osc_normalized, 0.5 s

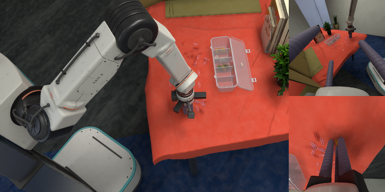R 472 -429 13, -1 -2 -100, -100 -7 1, 16. L 664 103 351, -7 -99 -15, -100 6 1, 116. Camera 54 -769 1117, 29 42 -86, 60 -78 -18

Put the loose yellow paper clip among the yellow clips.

[0.007, 0.020, -0.009, 0.000, 0.000, 0.000, 0.73, 0.000, 0.001, 0.000, 0.000, 0.000, 0.000, -1.00]
